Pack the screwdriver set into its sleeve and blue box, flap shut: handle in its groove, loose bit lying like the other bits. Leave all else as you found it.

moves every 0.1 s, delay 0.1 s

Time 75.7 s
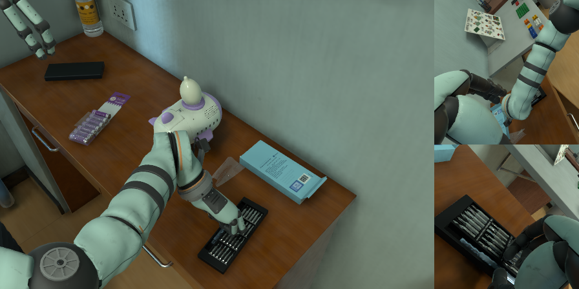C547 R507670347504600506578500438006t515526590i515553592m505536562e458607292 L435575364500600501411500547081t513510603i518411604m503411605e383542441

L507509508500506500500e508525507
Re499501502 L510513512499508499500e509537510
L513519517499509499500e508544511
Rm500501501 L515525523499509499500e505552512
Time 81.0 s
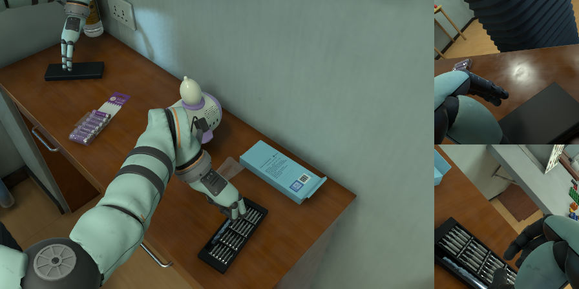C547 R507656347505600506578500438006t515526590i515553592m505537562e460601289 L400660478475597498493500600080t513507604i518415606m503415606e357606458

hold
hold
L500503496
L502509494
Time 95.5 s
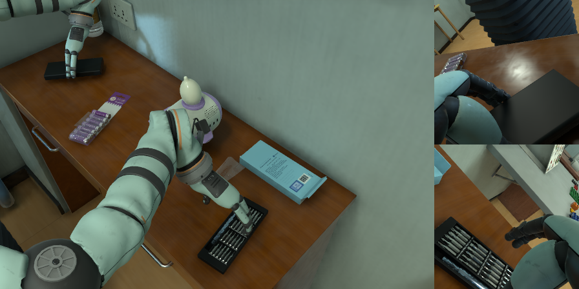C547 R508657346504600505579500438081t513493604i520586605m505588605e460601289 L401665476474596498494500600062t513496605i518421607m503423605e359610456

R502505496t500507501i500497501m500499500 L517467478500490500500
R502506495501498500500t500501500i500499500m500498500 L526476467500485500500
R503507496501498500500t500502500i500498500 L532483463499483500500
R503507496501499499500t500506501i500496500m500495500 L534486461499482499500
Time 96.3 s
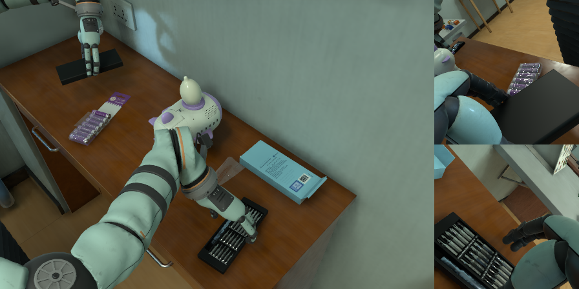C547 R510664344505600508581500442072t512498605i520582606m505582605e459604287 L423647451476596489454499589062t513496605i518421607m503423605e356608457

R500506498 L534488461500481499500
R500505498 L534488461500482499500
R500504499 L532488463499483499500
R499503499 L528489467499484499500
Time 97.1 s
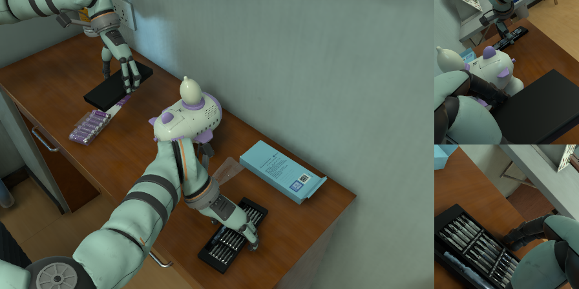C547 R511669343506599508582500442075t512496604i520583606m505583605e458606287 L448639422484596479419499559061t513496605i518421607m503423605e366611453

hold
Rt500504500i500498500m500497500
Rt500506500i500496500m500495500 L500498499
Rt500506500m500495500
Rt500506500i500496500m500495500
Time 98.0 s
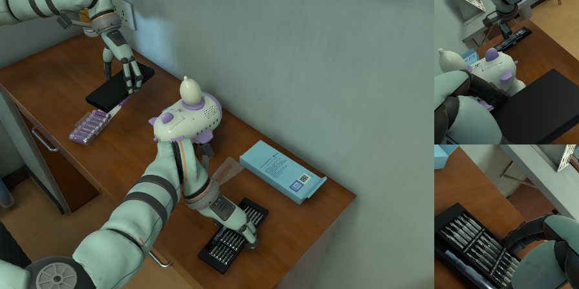C547 R511669343506599508582500442058t513505604i520576606m505576605e458606287 L449639422484596479419500559061t513496605i518420607m503423605e366611452

Rt500505500i500499500m500498500
Rt501511500i500499500m500497500
Rt501517499i500496500m500494499
Ri500494500m500493499
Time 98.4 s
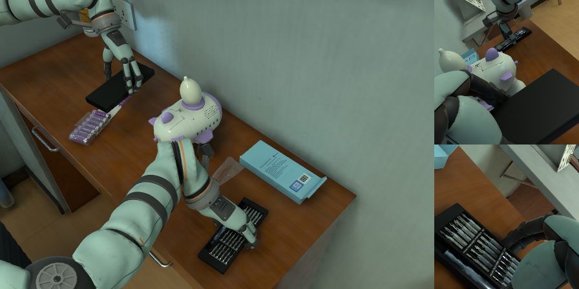C547 R511669343506599508582500442057t513506604i520575605m505575605e458606287 L449639422484596479419500559061t513496605i518420607m503423605e366611452

Ri500493500m500492499
hold
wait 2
R499492499 L498497498500498500500
R499483499500499500500 L497496495500495500500
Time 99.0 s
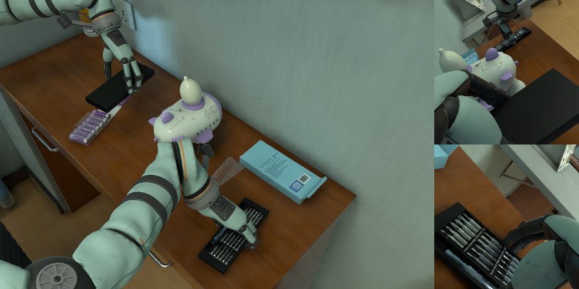C547 R511669343506599508582500442055t513507604i520575605m506575605e458606287 L449639422484596479419500559062t513496605i518420607m503423605e366611452

R497471499500498500500 L496494492500492500500
R494463500500497500500 L494493489500489500500
R487470500500491500500e505485487 L493491487500487500500
R479482501500485500500 L493490486500485500500
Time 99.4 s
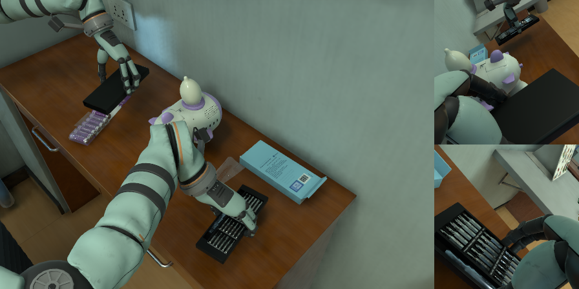C547 R510657343506599509584500446055t513507604i520575605m506575605e460602283 L447637418488596477411500546062t513496605i518420607m503423605e363611454

R476491501500483500500 L493491485500484500500
R476496500500483501500 L492491484500485500500
R475498500500483501500 L493490484500485500500
R475498501500483500500 L493490485500484500500
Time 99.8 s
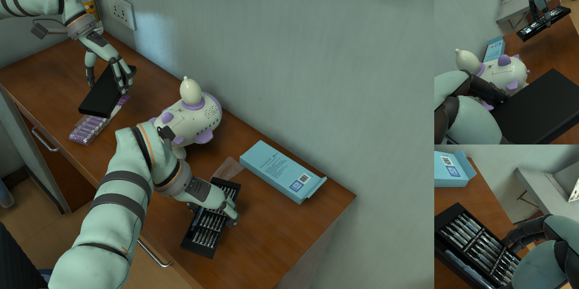C547 R499654344504599510595500469055t513507604i520575605m506575605e461599275 L444633412493597475403500524061t513496605i518420607m503423605e359609456

R476499501500483501500 L493490485500484500500
R476499501500483501500 L492490485500485500500
R476498501500483500500 L492490485500485500500e506499498
R476499501500483500500 L493490484500484500500
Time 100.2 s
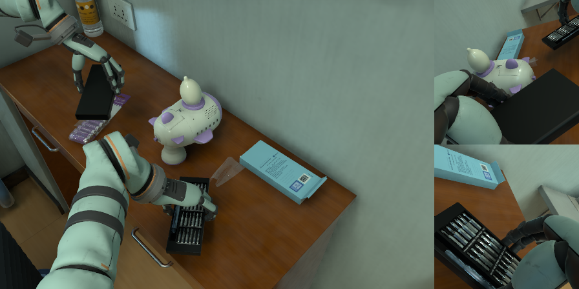C547 R489654345501599510600499495055t513507604i520575605m506575605e460599268 L441630405500597474400500499062t513496605i518420607m503423605e358606457

R476499501500482501500 L493490484500484500500
R476498501500483501500 L493491485500485500500
R478498501500484500500 L494491487500486500500
R480498501500486500500 L494492489500488500500
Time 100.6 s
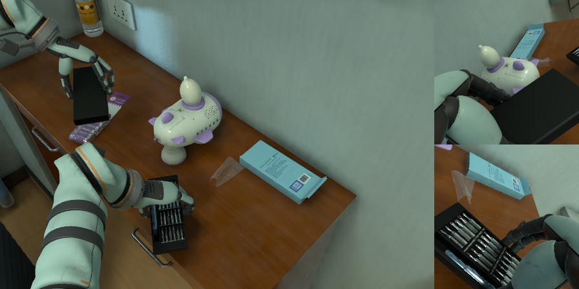C547 R478654346498600510598500522055t513507604i520575605m506575605e458599262 L439626399506597475403500476062t513496605i518420607m503423605e362605456

R485498501500490501500 L495494491500491500500
R490498500500494501500 L497495494500494500500
R495498500501497500500e501497499
hold
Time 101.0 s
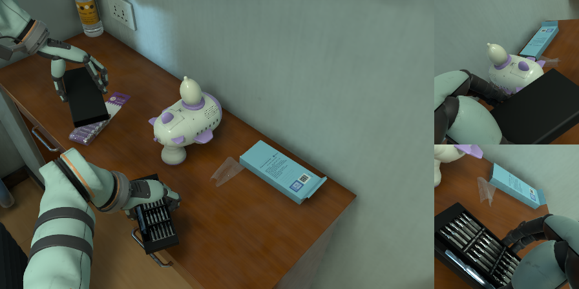C547 R473654346496599509594500535055t513507604i520575605m506575605e458599260 L438624396510597476407501464062t513496605i518420607m503423605e367602455

R499498500
hold
hold
hold
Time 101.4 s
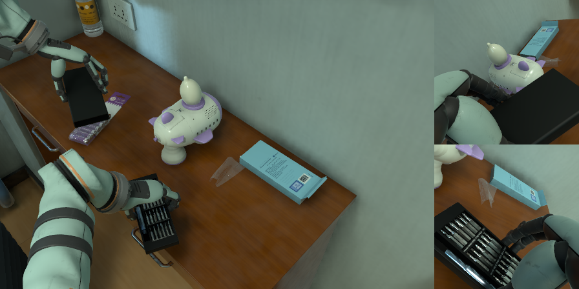C547 R473654346497599510594500535055t513507604i520575605m506575605e458598259 L438624396510597476407500464062t513496605i518420607m503423605e368602455

L498499499
hold
Lt501487500i499501500m500507499
hold
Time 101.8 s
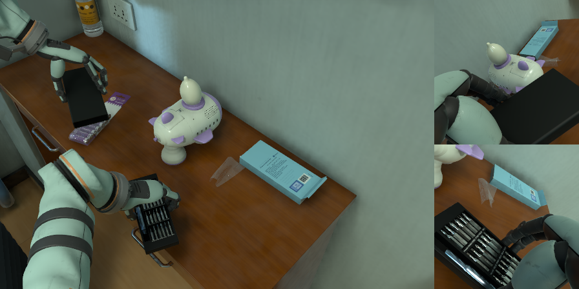C547 R473654346497599510594500535055t513507604i520575605m506575605e458598259 L437624396510597476407500464061t513496605i518420607m503423605e368602455

hold
B501498501
L499499500500499500500 B503490504
L500499499 B507480508
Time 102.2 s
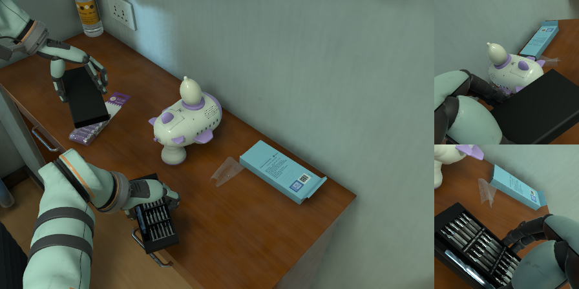C547 R473654346497599510593500536055t513507604i520575605m506575605e458598259 L437624396510597476407500464061t514495605i517420607m503423605e368602455

B510470512
B513461516
B517452519
Lt499487499i500501500 B519446522
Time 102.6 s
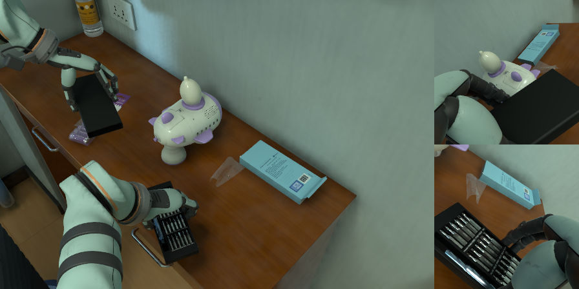C547 R483654340496599510592500539055t513507604i520575605m506575605e470598254 L446624388511597476409500459061t514495605i517420607m503423605e373603446

B520442524
L499498499 B521440524
B522439524
B522440524
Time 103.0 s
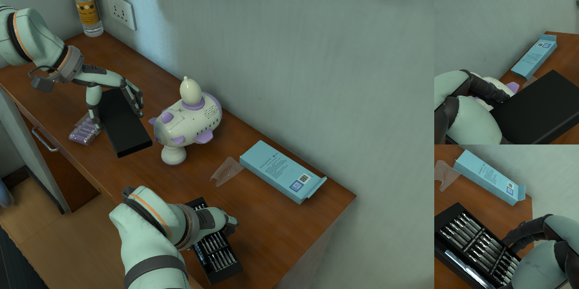C547 R501654331495599510589500546055t513507604i520575605m506575605e493598244 L460624376512597477412500453061t513495605i517420607m503423605e383602429

B520443523
B518449521
B516455519
B513463515
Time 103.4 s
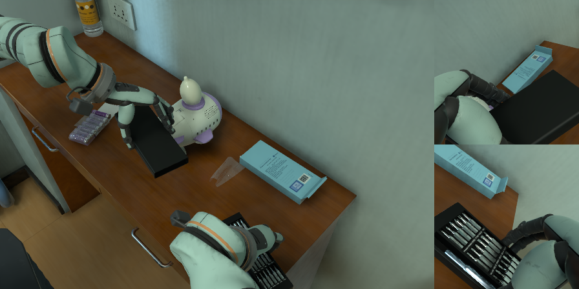C547 R519654323494599510585500552055t513507604i520575605m506575605e518598236 L475624365514597479415500447061t513495605i517420607m503423605e394602413

B509473511
B505483507
hold
hold
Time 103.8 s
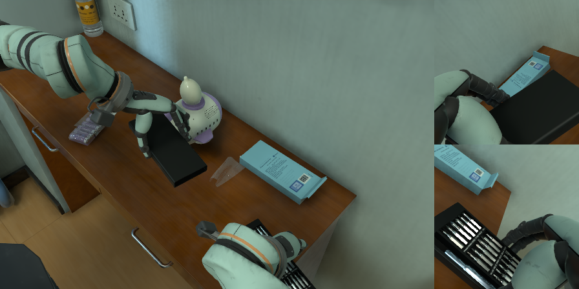C547 R527654320494599509584500555055t513507604i520575605m506575605e530598233 L482624361514597479417500444061t513495605i517420607m503423605e400602405

hold
hold
hold
hold
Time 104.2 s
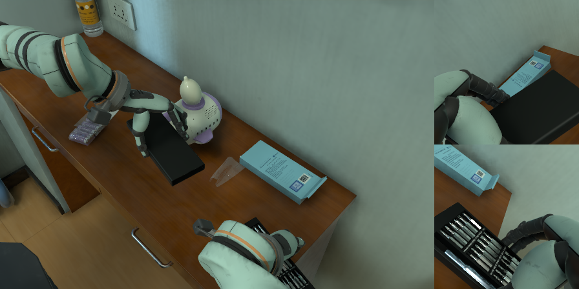C547 R526654321495599509584500555055t513507604i520575605m506575605e530598232 L481624361515597479417500444061t513495605i517420607m503423605e400602404

hold
hold
hold
R497498499500498500500 L499505498500499500500
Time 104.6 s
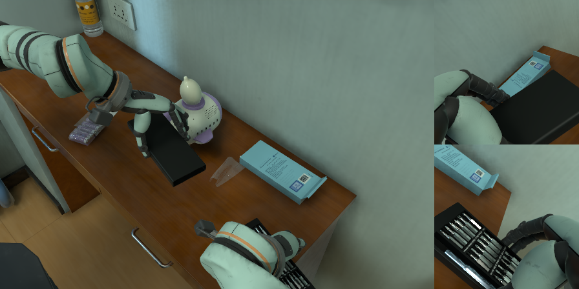C547 R526654320495599509584500554055t513507604i520575605m506575605e530598232 L481624361515597479417500444061t513495605i517420607m503423605e400602404

R495498498500496500500 L499513496500497500500
R491498497500494500500 L498523493500495500500
R487499497500491500500 L497532490500493500500
R483501497500489500500 L497540488500492499500t499487500i501501500
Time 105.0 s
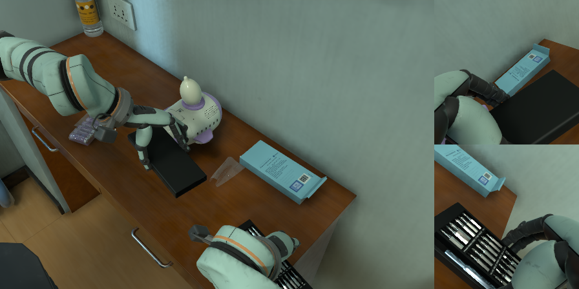C547 R523654320494599509580500561055t513507604i520575605m506575605e530598231 L481633359516597479420500439061t513495605i517420607m503423605e400607403

R481504498500489500500 L498543488500492499500
R482510502500492500500 L498541490500493500500
R485515505500495500500 L498538493500494500500
R489515506500497500500 L498532495
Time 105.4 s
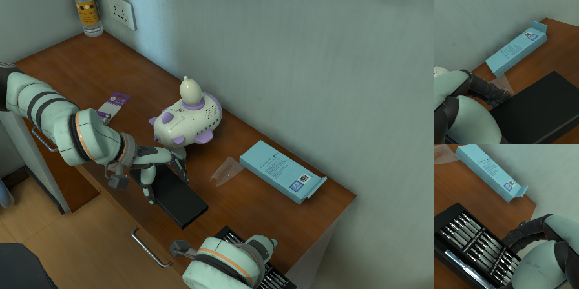C547 R516658320493599508570500571055t513507604i520575605m506575605e529600231 L480652355518597481428500431061t512495605i518421607m503423605e399620396

R491514506 L498526497500499500500
R492513506 L498522499500499500500
R493512505 L499519499
R493510504 L499515499
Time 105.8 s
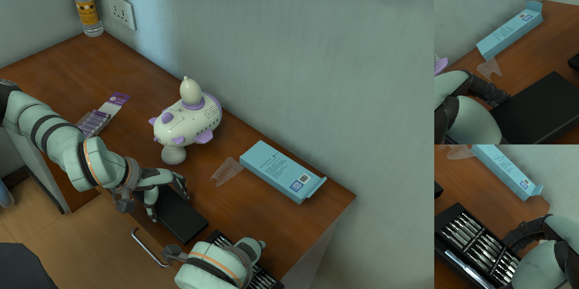C547 R512665323493599507569500572055t513507604i520575605m506575605e528606234 L480664354518597481430500429061t512495605i518421607m503423605e397627392

R495507503 L499512500
R497503502 L499506500
hold
Lt501487500i499500500m501507500
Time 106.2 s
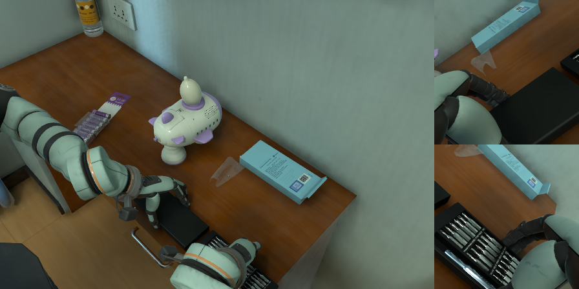C547 R511668324493599507569500572055t513507604i520575605m506575605e526610236 L480668354519596481429500429062t512496605i518421607m503423605e395629391

R499498499
hold
R498499499
R497499499
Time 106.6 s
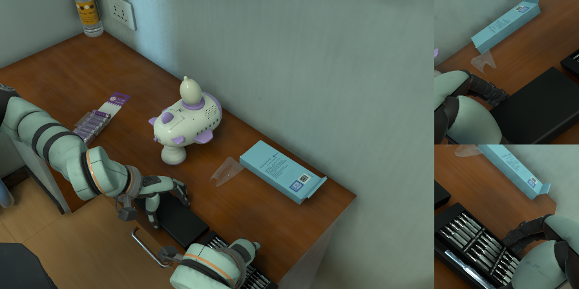C547 R511668324493599507569500572055t513507604i520575605m506575605e526610236 L480668354519596481429500429062t512495605i517420607m504422605e395629391

R497499500500500501500
R497498500500501501500
R497498501
R496498502
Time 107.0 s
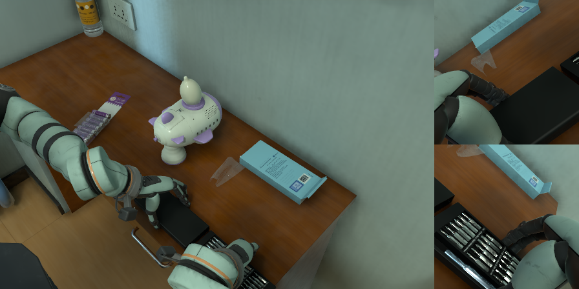C547 R510668324492599507569500572055t513507604i520575605m506575605e526610236 L480668354519596481429500429062t512495605i517420607m504422605e395629391

R496498503e501498506
R496498503
R495498503
R495498503
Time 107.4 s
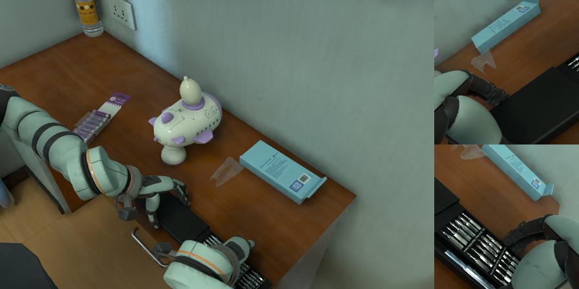C547 R508668325492599507570500572055t513507604i520575605m506575605e526610238 L480668354519596481429500429062t512495605i517420607m504422605e395629391

R495498503 Lt502488499m500508499
R496498503
Rt505514499i499493500 Lt505488500
hold
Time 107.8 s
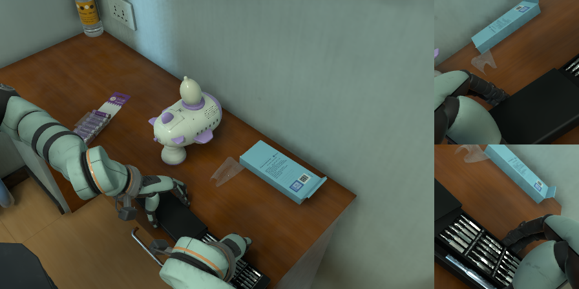C547 R507668327492599507569500572055t510507604i520575605m506575605e526611240 L480668354518597481429500429062t510495604i517420607m504422605e395629391

hold
R495498503
R491498507
R488498510t507515499 Lt506488500m499509500
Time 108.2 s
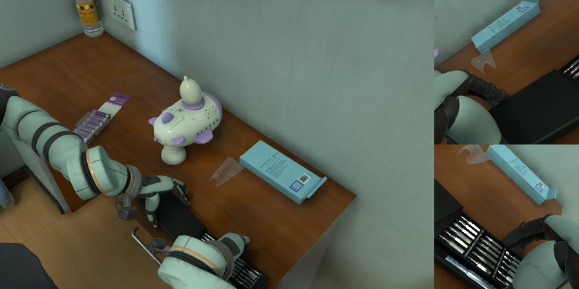C547 R506668328492599507569500572055t510507604i520574605m506575605e526612241 L480668354518597481429500429062t510495605i517420607m504422605e395629391

R487498511
R486498512t509515499m499490499
R487498512 Lt508487500
R488498510
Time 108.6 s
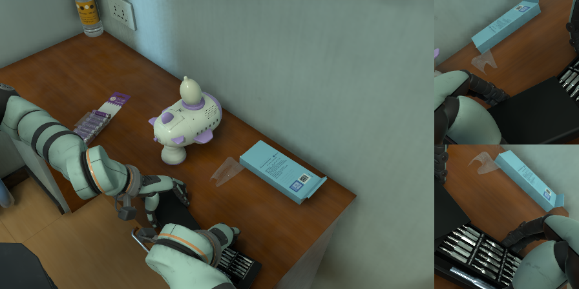C547 R501668333492599507569500572056t510507604i519574605m505576605e524614246 L479668354518597482429500429063t510496605i517420607m502420605e395629391

R489499508t507511500i500496501m500492500
R492499505t502504500i500499500m500497500
Rt500499500i500501500m501500500
Rt499499500m500501500
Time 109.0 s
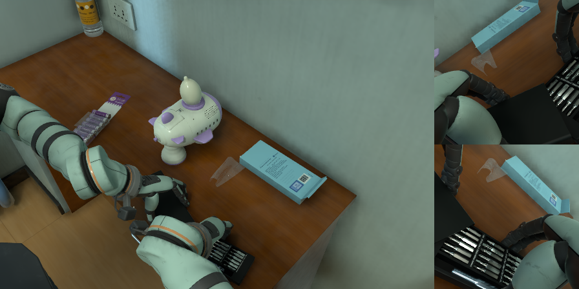C547 R498669335492599507569500572058t510506604i519575606m504578605e522616250 L479668354518597481429500430064t511497605i517420607m503420605e395629391

Rt500498500i500502500m500501500
Rt500498500i500502500m500502500 Lt501486500
Rt501493500i500506500m500505500
Rt502491500i500507500m500507500 Lt497486500
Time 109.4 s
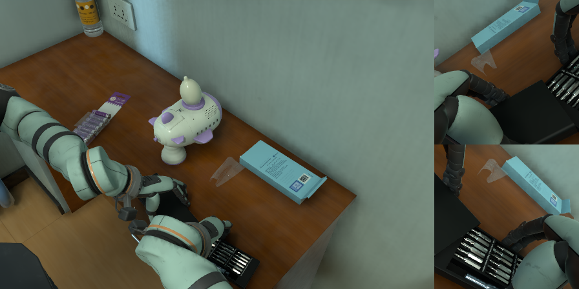C547 R498669336492599507570500572062t509504604i519577605m505579605e522616251 L480668354519596482429500429063t517496605i517420607m502421605e395629391

Rm501505500
Rt502496500m501501500
R500498499m500498500
R504498495502500499500i501499500m500498500 Lt497487499m502510499
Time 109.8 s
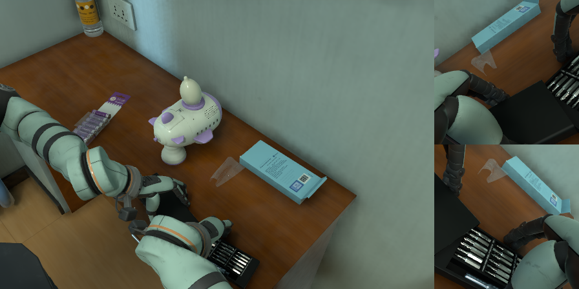C547 R498669336492599507570500572076t512495604i519584605m506585605e522616251 L480668354519596482430500429063t516496605i517420607m502421605e395629391

R510497489505501499500e505496482
R518496480509502498500e506495467
R524496473513502496500e505495455
R526496470514503496500
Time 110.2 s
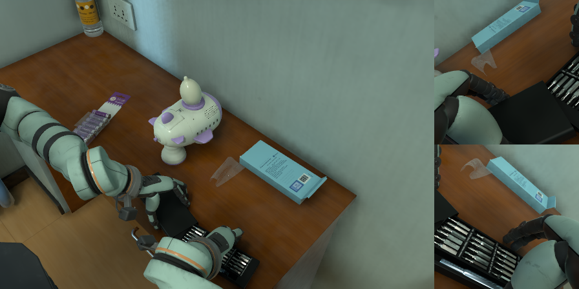C547 R504668330495598518571491570075t512495604i520583605m505583605e524615242 L480668354519596481430500429064t514496605i517420607m503421605e395629391

R527495472514503496500
R527496484511502497500
R526498498507501498500
R521498511504501499500
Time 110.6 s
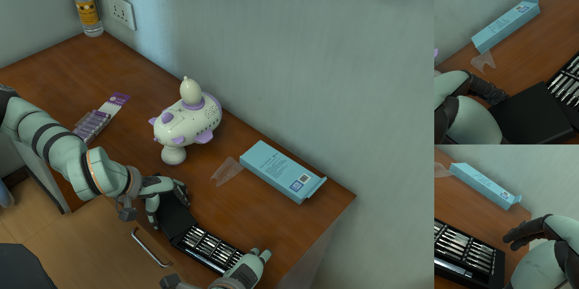C547 R516666321501594535572475565075t512495604i520583605m505583605e523613223 L480668354519596481430500429064t514496605i517420607m504421605e395629391

R513498519e504498516 Lt498486500
R501499518
R490498515
R485498513
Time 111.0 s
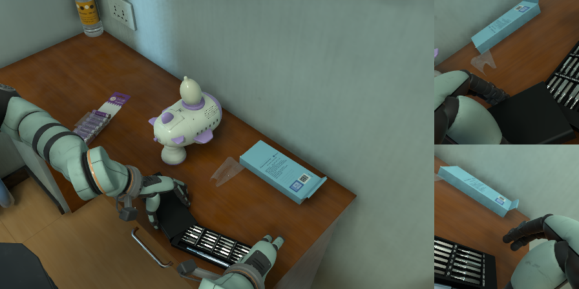C547 R521666328501593537572474564075t512495604i520583605m505583605e524612227 L480668354519596481430500429064t513496605i517420607m504421605e395629391

R485498513
R485498514
R485498514t501501500
R485499513e497506517
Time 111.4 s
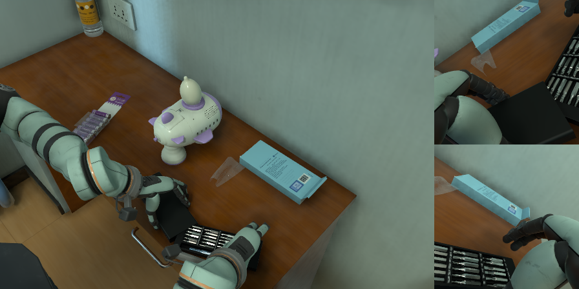C547 R514666335501593537572474564075t512495604i520583605m505583605e523617234 L480668354519596481430500429064t513496605i517420607m504421605e395629391

R485499513
R485498513t501501501
R485498513
R486498511t502501501
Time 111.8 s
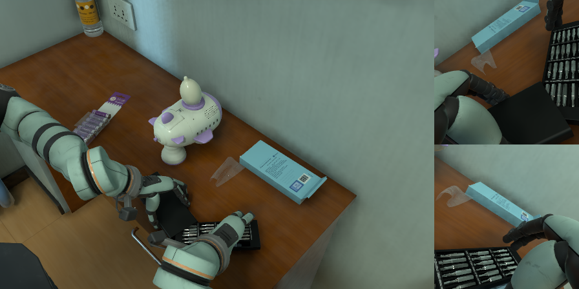C547 R507666341501593537572473564076t511495604i520583605m505583605e521620241 L480668354519596481430500429063t512495605i517420607m504421605e395629391

R489499509t503502501
R491499507t505502501
R494499505t506503501
R496499503t508504501 Lt502489500i501502500m500509500
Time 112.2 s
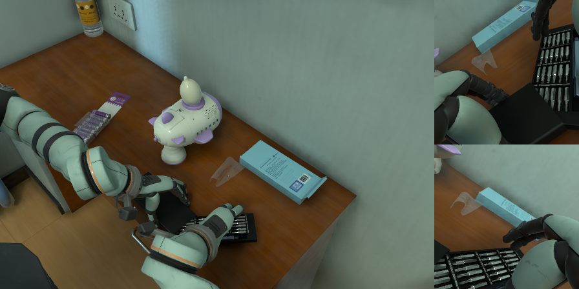C547 R503666345501593537572473564077t508494604i520583605m505583605e519623246 L480668354519597482430500429062t511495605i517419607m503422605e395629391

L500499498
Rt509504501
Rt510503501
Rt511503501
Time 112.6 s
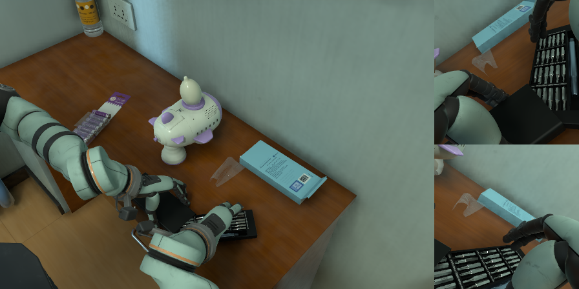C547 R503666345502593537572473564075t509495604i520583605m505583605e518624247 L480668354519597482430500429062t511495605i517420607m503422605e395629391

Rt511503500
R499498499t512503500 Lt503488500
R499495496t512503500e503496499
R500491493500500500500t511503501 Lt502491500i500501500m501506500
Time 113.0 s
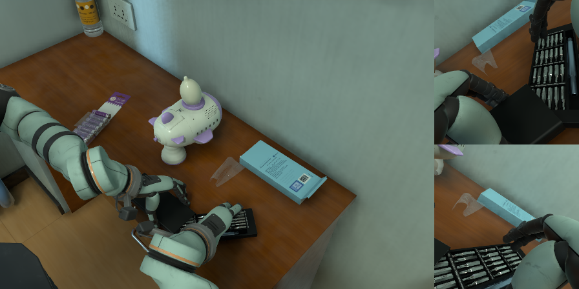C547 R503666345501593537572473564075t512496604i520583605m505583605e518624247 L480668354519597482430500429062t512495605i517420607m502423605e395629391

R500484495499498500500t509502501 Lt500497500i500501500m500502500
R500480498498495500500t505502501 Lt498500500i500499500m500499500
R500486499497491499500t496499500 Lt498501500i500498500m500498500
R500494500496488499500t492498500 Lt498501500m500497500
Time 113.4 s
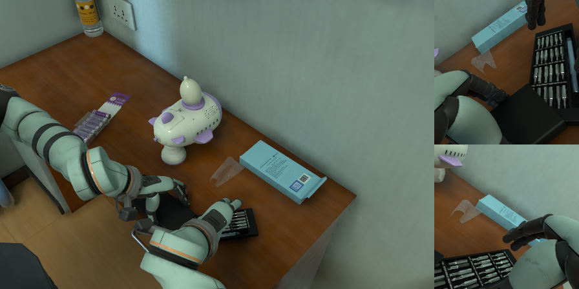C547 R503660343500594535568475569073t521498605i520583605m505583605e521619245 L480668354519596481430500429064t512497605i517420607m503422605e395629391

R500498501496487499500 Lt499502500m500497500
R500498501495487499500t495498500 Lt499506500i500497499m500493500
R500498501495486500500e510476504 L499499501t501508500i500494498m500492500
R500499501495486500500 L497499502i501491497m501492500
